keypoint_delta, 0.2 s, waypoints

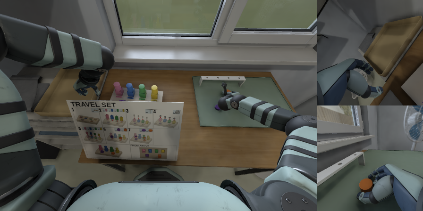R 432 619 492, 3 60 80, 100 -1 -3, 30, tips 13 9 104, 13 68 105, 5 37 61, -8 33 54. L -302 450 351, -1 100 -2, 99 1 -15, 46, tips 13 -10 104, 20 -69 105, 6 -69 105, -9 -34 56. Base. Head 0 57. Camera 1398, 0 84 54, 100 0 0

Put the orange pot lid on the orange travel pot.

R500493500494499500503500500t499497500i500500500m500500501r500500502 L536500504501499486498499514t500501500i500499500m500501500r500500500 B500500500
